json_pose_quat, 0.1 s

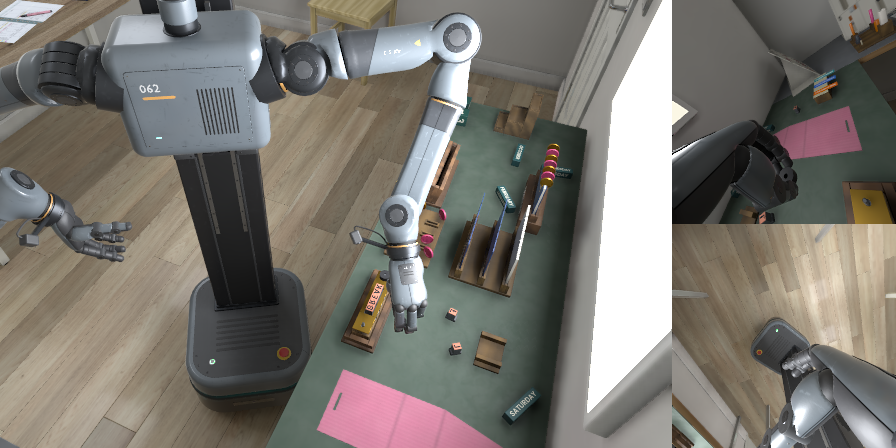R 245 -179 216, -9 91 -39, -20 -40 -89, 96, tips 17 -13 122, 29 106 123, 6 107 125, -18 107 121. L 448 371 124, 12 4 -99, -99 -2 -12, 17, tips 17 -28 124, 25 -62 125, 6 -62 125, -14 -43 56. Base. Camera 963 150 1009, -66 11 -74, 14 99 2
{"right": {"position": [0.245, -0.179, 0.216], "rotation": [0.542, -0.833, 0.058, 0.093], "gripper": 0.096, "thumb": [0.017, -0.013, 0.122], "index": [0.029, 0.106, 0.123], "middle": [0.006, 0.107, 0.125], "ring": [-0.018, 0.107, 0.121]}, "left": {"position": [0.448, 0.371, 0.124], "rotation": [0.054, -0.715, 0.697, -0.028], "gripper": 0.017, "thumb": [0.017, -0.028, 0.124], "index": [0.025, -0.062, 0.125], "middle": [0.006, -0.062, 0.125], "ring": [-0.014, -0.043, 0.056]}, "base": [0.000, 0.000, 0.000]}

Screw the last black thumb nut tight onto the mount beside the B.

{"right": {"position": [0.249, -0.180, 0.215], "rotation": [0.543, -0.832, 0.060, 0.095]}, "left": {"position": [0.452, 0.370, 0.123], "rotation": [0.053, -0.715, 0.697, -0.026], "gripper": 0.003, "thumb": [0.018, -0.044, 0.120], "index": [0.024, -0.056, 0.123], "middle": [0.006, -0.052, 0.121], "ring": [-0.013, -0.043, 0.056]}, "base": [-0.012, 0.000, 0.016]}
